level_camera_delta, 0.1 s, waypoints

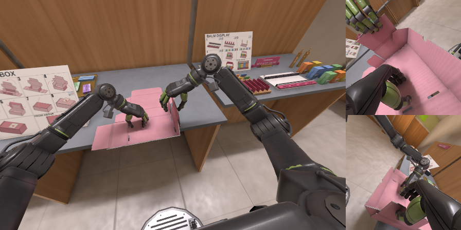R -1 358 393, -17 99 -2, -98 -17 -14, 39, tips 15 20 124, 21 74 126, 4 75 126, -12 75 122, -28 77 109. L -180 486 406, -10 100 -3, -97 -10 -22, 40, tips 15 -19 124, 21 -74 126, 4 -74 126, -12 -74 122, -28 -77 109. Base. Camera 1356, 0 71 70, 100 0 0

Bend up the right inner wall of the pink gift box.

R510500500500500498499t500501501i500501500m500500500r500500500 L496516498498500505504t500500500i501492501m501500500r500499500l500499500 B500500500
